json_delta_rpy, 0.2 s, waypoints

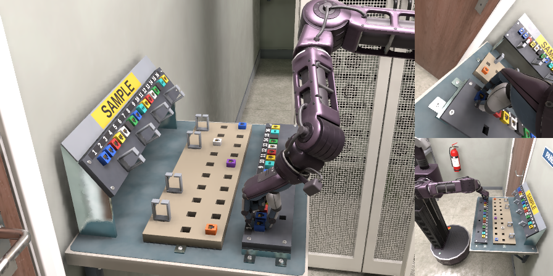R 468 90 38, 0 0 -100, 100 2 0, 7, tips 13 25 105, 13 53 105, 5 38 53, -9 36 47, -18 36 43. Base. Camera 380 789 597, 22 -85 -47, -97 -23 -5

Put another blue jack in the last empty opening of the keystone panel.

{"arm": {"rotation": {"roll": -0.1, "pitch": -0.3, "yaw": 0.2}, "grip": 0.00, "thumb": {"thumb_x": 0.5, "thumb_y": 3.5, "thumb_z": -0.5}, "index": {"index_x": 0.5, "index_y": -3.0, "index_z": -0.5}, "middle": {"middle_x": 0.0, "middle_y": 0.1, "middle_z": 0.0}, "ring": {"ring_x": -0.3, "ring_y": -0.7, "ring_z": 0.8}, "little": {"little_x": 0.5, "little_y": -0.5, "little_z": 0.3}}, "base": {"forward": -0.2, "left": 0.2, "turn_left": -0.1}}
